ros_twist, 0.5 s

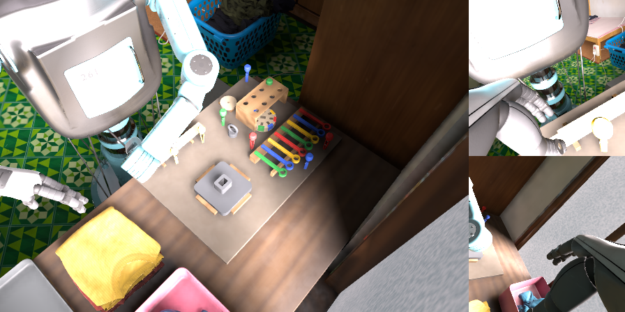R 447 -283 353, 26 22 -94, 72 61 34, 96, tips 15 -12 123, 21 106 124, 4 106 125. L 310 -22 74, -3 34 -94, 100 7 0, 40, tips 15 -19 124, 21 -74 126, 4 -75 125. Base. Camera 879 -238 991, -37 37 -85, 68 73 2

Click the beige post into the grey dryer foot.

right_twist: {linear: {x: 0.000, y: 0.000, z: 0.000}, angular: {x: 0.00, y: 0.00, z: 0.00}}
right_gripper: {position: 0.096}
right_thumb: {thumb_x: 0.000, thumb_y: 0.000, thumb_z: 0.000}
right_index: {index_x: 0.000, index_y: 0.000, index_z: 0.000}
right_middle: {middle_x: 0.000, middle_y: 0.000, middle_z: 0.000}
left_twist: {linear: {x: -0.004, y: 0.023, z: -0.067}, angular: {x: -0.01, y: -0.02, z: 0.00}}
left_gripper: {position: 0.032}
left_thumb: {thumb_x: 0.000, thumb_y: -0.011, thumb_z: 0.000}
left_index: {index_x: 0.000, index_y: 0.010, index_z: 0.000}
left_middle: {middle_x: 0.000, middle_y: 0.006, middle_z: 0.002}
cmd_vel: {linear: {x: 0.000, y: 0.000}, angular: {z: 0.000}}
